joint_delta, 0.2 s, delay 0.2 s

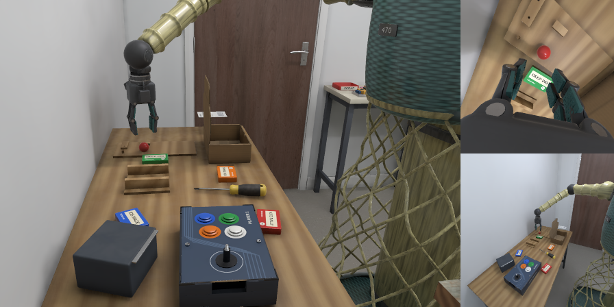R joints 95 55 58 93 -88 -62 -61, 753 -415 111, -1 0 -100, -99 -13 1, 51. Torso joints 815. Base. Camera 894 747 495, -33 -86 -38, -94 35 3

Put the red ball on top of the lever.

R477506483467500538450500 B500500500
